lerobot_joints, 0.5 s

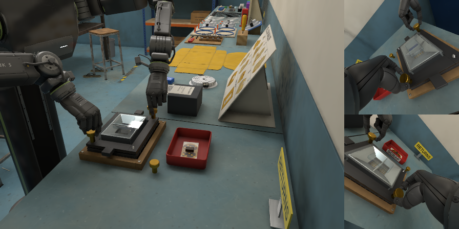R joints 89 58 -109 137 37 -68 83, 422 -153 78, 0 1 -100, 98 18 0, 11, tips 12 23 104, 13 55 106, 5 38 53, -8 35 47, -18 35 42. L joints 105 33 -125 103 102 -25 -8, 501 45 78, 0 1 -100, -37 93 1, 11, tips 13 -23 105, 13 -56 105, 5 -38 53, -9 -36 47, -18 -35 43. Torso joints 661. Base. Camera 929 -600 473, -43 77 -47, 87 49 -1
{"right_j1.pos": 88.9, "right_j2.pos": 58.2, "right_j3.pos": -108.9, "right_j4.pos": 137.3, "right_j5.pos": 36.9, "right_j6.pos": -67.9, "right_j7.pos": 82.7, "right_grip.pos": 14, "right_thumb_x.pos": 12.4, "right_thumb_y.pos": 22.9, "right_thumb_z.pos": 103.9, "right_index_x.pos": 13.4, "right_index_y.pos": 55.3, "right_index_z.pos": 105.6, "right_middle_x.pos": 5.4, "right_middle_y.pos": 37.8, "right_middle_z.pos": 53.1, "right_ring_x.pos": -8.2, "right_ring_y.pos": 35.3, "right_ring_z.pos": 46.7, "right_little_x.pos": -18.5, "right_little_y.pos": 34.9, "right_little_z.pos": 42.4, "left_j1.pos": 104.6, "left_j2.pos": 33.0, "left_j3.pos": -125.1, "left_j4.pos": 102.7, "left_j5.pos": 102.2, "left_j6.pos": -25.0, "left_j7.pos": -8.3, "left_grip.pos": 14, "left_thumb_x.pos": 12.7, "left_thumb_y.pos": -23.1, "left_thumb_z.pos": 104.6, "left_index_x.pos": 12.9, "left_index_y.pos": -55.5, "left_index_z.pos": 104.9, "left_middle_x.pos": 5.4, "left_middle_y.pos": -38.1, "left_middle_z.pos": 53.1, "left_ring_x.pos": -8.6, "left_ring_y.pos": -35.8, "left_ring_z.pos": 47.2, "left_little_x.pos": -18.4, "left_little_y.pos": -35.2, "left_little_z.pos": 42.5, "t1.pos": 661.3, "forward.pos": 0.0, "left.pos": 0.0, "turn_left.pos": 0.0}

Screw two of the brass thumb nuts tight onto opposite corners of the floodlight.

{"right_j1.pos": 111.7, "right_j2.pos": 32.0, "right_j3.pos": -132.0, "right_j4.pos": 133.8, "right_j5.pos": 53.4, "right_j6.pos": -80.6, "right_j7.pos": 138.0, "right_grip.pos": 0, "right_thumb_x.pos": 15.7, "right_thumb_y.pos": 36.2, "right_thumb_z.pos": 99.9, "right_index_x.pos": 15.4, "right_index_y.pos": 39.6, "right_index_z.pos": 100.6, "right_middle_x.pos": 5.4, "right_middle_y.pos": 37.9, "right_middle_z.pos": 53.0, "right_ring_x.pos": -8.3, "right_ring_y.pos": 34.6, "right_ring_z.pos": 47.2, "right_little_x.pos": -18.2, "right_little_y.pos": 34.9, "right_little_z.pos": 42.3, "left_j1.pos": 88.5, "left_j2.pos": 28.5, "left_j3.pos": -103.0, "left_j4.pos": 80.2, "left_j5.pos": 128.0, "left_j6.pos": -63.6, "left_j7.pos": -78.0, "left_grip.pos": 0, "left_thumb_x.pos": 12.1, "left_thumb_y.pos": -38.0, "left_thumb_z.pos": 100.3, "left_index_x.pos": 14.8, "left_index_y.pos": -42.4, "left_index_z.pos": 101.1, "left_middle_x.pos": 5.5, "left_middle_y.pos": -38.1, "left_middle_z.pos": 53.0, "left_ring_x.pos": -8.9, "left_ring_y.pos": -35.2, "left_ring_z.pos": 47.1, "left_little_x.pos": -18.0, "left_little_y.pos": -34.7, "left_little_z.pos": 42.9, "t1.pos": 660.8, "forward.pos": 0.1, "left.pos": 0.1, "turn_left.pos": 0.0}
